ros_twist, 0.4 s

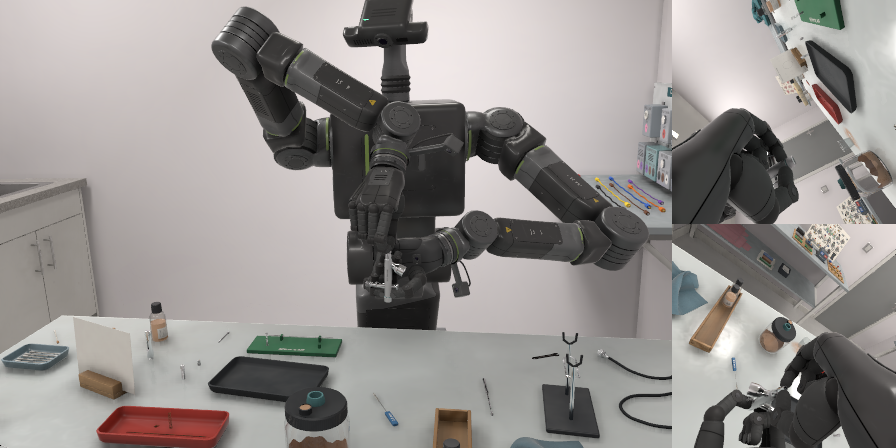R 443 -42 218, 7 -4 -100, 95 -31 8, 0, tips 17 36 106, 19 54 108, 7 44 67, -10 41 60, -21 40 55. L 450 -46 151, 92 -34 -22, 34 94 0, 0, tips 18 -35 106, 19 -55 108, 7 -45 62, -11 -43 55, -23 -42 51. Base. Camera 1377 -72 502, -97 -5 -24, -4 100 -4

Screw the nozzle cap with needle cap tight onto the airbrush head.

right_twist: {linear: {x: -0.002, y: -0.001, z: 0.000}, angular: {x: 0.00, y: -0.01, z: -0.19}}
right_gripper: {position: 0.001}
right_thumb: {thumb_x: 0.001, thumb_y: 0.003, thumb_z: -0.001}
right_index: {index_x: -0.001, index_y: -0.001, index_z: 0.003}
right_middle: {middle_x: 0.000, middle_y: 0.000, middle_z: 0.000}
right_ring: {ring_x: 0.000, ring_y: 0.000, ring_z: 0.000}
right_little: {little_x: 0.000, little_y: 0.000, little_z: 0.000}
left_twist: {linear: {x: 0.000, y: -0.002, z: 0.000}, angular: {x: 0.00, y: 0.00, z: 0.00}}
left_gripper: {position: 0.000}
left_thumb: {thumb_x: 0.000, thumb_y: 0.000, thumb_z: 0.000}
left_index: {index_x: 0.000, index_y: 0.000, index_z: 0.000}
left_middle: {middle_x: 0.000, middle_y: 0.000, middle_z: 0.000}
left_ring: {ring_x: 0.000, ring_y: 0.000, ring_z: 0.000}
left_little: {little_x: 0.000, little_y: 0.000, little_z: 0.000}
cmd_vel: {linear: {x: 0.000, y: 0.000}, angular: {z: 0.000}}
